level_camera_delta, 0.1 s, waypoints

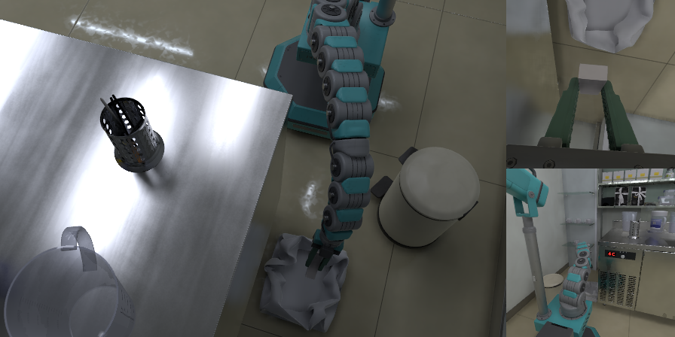R 159 1469 338, -24 92 -32, 95 14 -29, 28. Camera 1848, -1 91 40, 100 1 0

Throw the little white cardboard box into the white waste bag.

R501530500491500498495
